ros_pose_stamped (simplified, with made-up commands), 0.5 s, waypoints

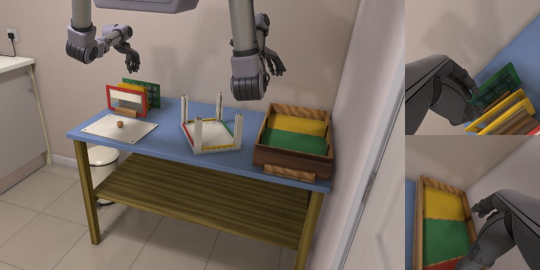R 420 -296 310, -2 -20 -98, 80 -59 11, 96, tips 15 -12 123, 26 105 124, 5 106 125, -16 106 122, -40 102 103. L 534 380 223, 1 0 -100, -98 20 -1, 18, tips 15 -31 125, 22 -63 125, 5 -63 125, -12 -64 122, -32 -64 109. Base. Camera -834 -428 673, 85 26 -46, 31 -95 4
right_pose: {position: {x: 0.4204, y: -0.2956, z: 0.3102}, orientation: {x: 0.891, y: 0.443, z: -0.052, w: 0.086}}
right_gripper: {position: 0.0960}
right_thumb: {thumb_x: 0.0150, thumb_y: -0.0121, thumb_z: 0.1231}
right_index: {index_x: 0.0259, index_y: 0.1054, index_z: 0.1244}
right_middle: {middle_x: 0.0050, middle_y: 0.1063, middle_z: 0.1253}
right_ring: {ring_x: -0.0161, ring_y: 0.1062, ring_z: 0.1217}
right_little: {little_x: -0.0397, little_y: 0.1020, little_z: 0.1032}
left_pose: {position: {x: 0.5337, y: 0.3804, z: 0.2228}, orientation: {x: -0.632, y: 0.775, z: -0.001, w: 0.003}}
left_gripper: {position: 0.0179}
left_thumb: {thumb_x: 0.0146, thumb_y: -0.0305, thumb_z: 0.1246}
left_index: {index_x: 0.0219, index_y: -0.0634, index_z: 0.1251}
left_middle: {middle_x: 0.0050, middle_y: -0.0633, middle_z: 0.1253}
left_ring: {ring_x: -0.0123, ring_y: -0.0637, ring_z: 0.1218}
left_little: {little_x: -0.0317, little_y: -0.0643, little_z: 0.1094}
base: {forward: 0.0000, left: 0.0000, turn_left: 0.000}

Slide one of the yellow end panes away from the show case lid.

right_pose: {position: {x: 0.4203, y: -0.2957, z: 0.3102}, orientation: {x: 0.891, y: 0.443, z: -0.052, w: 0.086}}
left_pose: {position: {x: 0.5401, y: 0.3789, z: 0.1763}, orientation: {x: -0.632, y: 0.775, z: -0.001, w: 0.003}}
left_gripper: {position: 0.0181}
left_thumb: {thumb_x: 0.0146, thumb_y: -0.0302, thumb_z: 0.1247}
left_index: {index_x: 0.0217, index_y: -0.0636, index_z: 0.1252}
left_middle: {middle_x: 0.0050, middle_y: -0.0637, middle_z: 0.1250}
left_ring: {ring_x: -0.0127, ring_y: -0.0636, ring_z: 0.1218}
left_little: {little_x: -0.0315, little_y: -0.0642, little_z: 0.1094}
base: {forward: 0.0002, left: 0.0001, turn_left: 0.000}
